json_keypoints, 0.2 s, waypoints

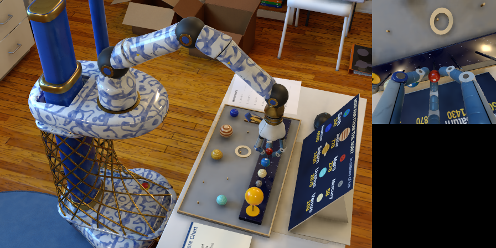R 652 -41 98, 0 1 -100, 73 68 0, 23, tips 0 -20 147, 18 10 147, -16 9 147. Camera 782 -1259 1378, -24 68 -69, 95 31 -3
{"arm": {"points": [651.9, -42.2, 218.1, 636.0, -56.0, 98.1, 667.4, -26.6, 98.2], "thumb": [0.0, -19.7, 146.5], "index": [17.8, 9.9, 146.7], "middle": [-16.0, 9.3, 146.7]}}

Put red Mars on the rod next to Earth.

{"arm": {"points": [643.0, -37.1, 235.2, 622.4, -55.3, 115.1, 663.2, -17.2, 115.3], "thumb": [0.0, -27.7, 146.5], "index": [24.8, 13.9, 146.7], "middle": [-24.0, 14.3, 146.7]}}
